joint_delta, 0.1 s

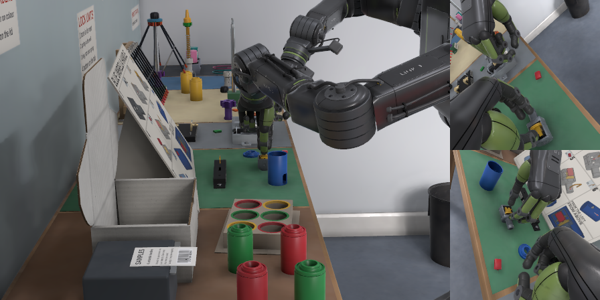R joints 103 67 -112 130 -107 44 -156, 398 -173 68, 1 1 -100, 70 71 1, 0, tips 18 37 107, 18 58 108, 7 43 74, -10 40 66, -21 39 59. L joints 71 22 -72 92 91 -67 -31, 444 -38 49, 0 -1 -100, 7 100 -1, 23, tips 15 -30 124, 23 -67 126, 6 -68 126, -10 -41 62, -22 -40 57. Torso joints 275. Base. Camera 504 1505 486, 2 -96 -28, -100 -1 -2

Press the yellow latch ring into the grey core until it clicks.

R500500500500499500500500t500500500i500499500m500500499r500500500l499500499 L502483499485504495489501t500501500i500500499m500502499r500500501l500500502 B500500500
